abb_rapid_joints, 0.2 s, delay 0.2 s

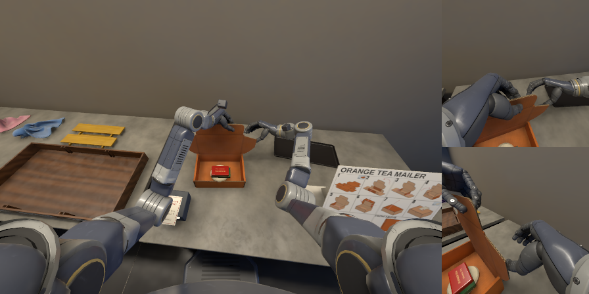R joints 8 42 18 50 55 -85 -39, 613 -146 974, -13 72 -68, 88 40 26, 47, tips 15 16 124, 21 77 126, 4 78 125, -13 79 122, -28 81 109. L joints -2 37 -21 90 26 -72 42, 575 -48 1076, 2 -64 -77, -100 1 -3, 8, tips 15 -35 125, 21 -58 126, 4 -58 126, -13 -56 122, -28 -60 109. Torso joints 670. Base. Head 0 52. Camera 110 -1 1525, 62 0 -78, 0 -100 0
T_ROB_R: MoveAbsJ [8.4,42.2,17.9,49.9,54.9,-84.8,-39.2], vmax, fine, tool0;
T_ROB_R: g_MoveTo 46.9;
T_ROB_R: Set_thumb [14.8,15.7,124.2];
T_ROB_R: Set_index [20.7,77.4,125.5];
T_ROB_R: Set_middle [4.3,77.8,124.9];
T_ROB_R: Set_ring [-12.8,78.5,121.8];
T_ROB_R: Set_little [-27.8,80.6,109.2];
T_ROB_L: MoveAbsJ [-1.7,37.3,-21.4,89.8,25.7,-71.6,42.1], vmax, fine, tool0;
T_ROB_L: g_MoveTo 8.3;
T_ROB_L: Set_thumb [15.3,-35.1,124.8];
T_ROB_L: Set_index [20.6,-58.4,125.6];
T_ROB_L: Set_middle [4.3,-58.5,125.6];
T_ROB_L: Set_ring [-13.0,-56.0,122.1];
T_ROB_L: Set_little [-27.9,-59.6,109.1];
Set_torso [669.8];
Set_base [0.0,0.0,0.0];
Set_head [0.0,51.5];

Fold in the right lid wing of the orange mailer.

T_ROB_R: MoveAbsJ [8.5,42.7,17.8,49.2,54.9,-85.1,-39.5], vmax, fine, tool0;
T_ROB_R: g_MoveTo 46.7;
T_ROB_R: Set_thumb [15.0,16.3,124.6];
T_ROB_R: Set_index [20.7,77.6,125.5];
T_ROB_R: Set_middle [4.3,77.3,125.4];
T_ROB_R: Set_ring [-12.9,78.3,121.7];
T_ROB_R: Set_little [-27.8,80.9,109.2];
T_ROB_L: g_MoveTo 0.0;
T_ROB_L: Set_thumb [15.3,-43.3,123.5];
T_ROB_L: Set_index [20.6,-50.9,125.6];
T_ROB_L: Set_middle [4.3,-51.9,125.2];
T_ROB_L: Set_ring [-13.0,-50.9,121.1];
T_ROB_L: Set_little [-27.9,-52.5,109.2];
Set_base [0.1,0.0,0.0];
